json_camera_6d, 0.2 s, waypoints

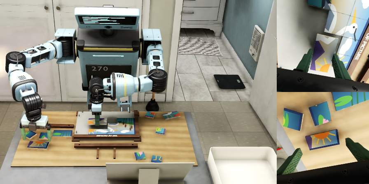R -486 220 1688, -4 84 54, 100 6 -2, 110. L -212 146 1833, -3 84 54, 5 54 -84, 47. Base. Camera 1173, 4 -84 -54
{"right": {"position": [-0.486, 0.220, 1.688], "rotation": [0.046, -0.538, 0.842, 0.998, 0.062, -0.015], "gripper": 0.110}, "left": {"position": [-0.212, 0.146, 1.833], "rotation": [0.998, 0.004, 0.058, 0.046, 0.540, -0.840], "gripper": 0.047}, "base": [0.000, 0.000, 0.000]}

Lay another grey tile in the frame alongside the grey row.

{"right": {"position": [-0.486, 0.227, 1.693], "rotation": [0.046, -0.534, 0.844, 0.998, 0.058, -0.018], "gripper": 0.110}, "left": {"position": [-0.212, 0.151, 1.837], "rotation": [0.998, 0.008, 0.060, 0.046, 0.540, -0.840], "gripper": 0.043}, "base": [0.000, 0.000, 0.000]}
